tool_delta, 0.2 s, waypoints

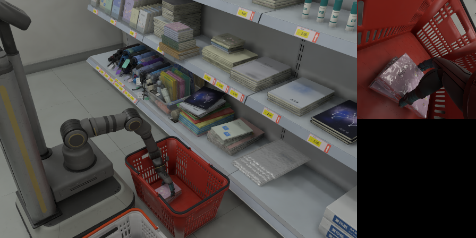R -61 1323 1267, -4 100 -6, 61 -2 -79, 81, tips 13 -9 104, 18 88 104, 3 88 106. Base. Camera 1378, 0 56 83, 100 0 0

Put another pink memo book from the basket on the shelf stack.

R499500481500500500489t500525503i500485503m500490501 B500500500
